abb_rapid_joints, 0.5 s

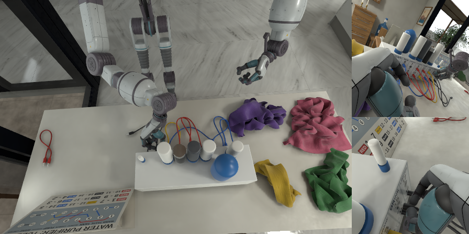R joints 55 5 -55 77 3 -100 148, 795 43 89, 51 25 -82, 2 -96 -28, 0, tips 25 47 133, 27 74 136, 9 56 78. L joints -32 103 -15 98 45 53 91, 479 473 190, 8 -90 -43, -98 0 -18, 12, tips 25 -36 133, 26 -81 135, 9 -54 93. Torso joints 554. Base. Camera 1054 165 970, -43 -2 -90, 5 100 -5
T_ROB_R: MoveAbsJ [55.0,5.4,-54.5,76.6,3.4,-100.3,148.0], vmax, fine, tool0;
T_ROB_R: g_MoveTo 0.0;
T_ROB_R: Set_thumb [25.2,47.0,133.3];
T_ROB_R: Set_index [26.6,73.8,135.9];
T_ROB_R: Set_middle [8.9,56.4,78.4];
T_ROB_L: MoveAbsJ [-31.8,103.2,-14.6,97.8,45.3,52.9,90.9], vmax, fine, tool0;
T_ROB_L: g_MoveTo 11.9;
T_ROB_L: Set_thumb [24.5,-35.5,133.1];
T_ROB_L: Set_index [25.8,-81.2,134.9];
T_ROB_L: Set_middle [8.6,-54.4,93.2];
Set_torso [554.0];
Set_base [0.0,0.0,0.0];

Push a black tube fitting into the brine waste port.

T_ROB_R: MoveAbsJ [55.0,5.4,-54.5,76.4,3.5,-100.2,147.9], vmax, fine, tool0;
T_ROB_R: g_MoveTo 0.1;
T_ROB_R: Set_thumb [29.2,68.1,121.5];
T_ROB_R: Set_index [31.6,52.6,122.7];
T_ROB_R: Set_middle [8.9,56.3,77.9];
T_ROB_L: MoveAbsJ [-31.9,103.1,-14.4,97.8,45.2,52.8,90.9], vmax, fine, tool0;
T_ROB_L: g_MoveTo 12.1;
T_ROB_L: Set_index [25.5,-81.0,134.9];
T_ROB_L: Set_middle [8.6,-54.4,93.3];
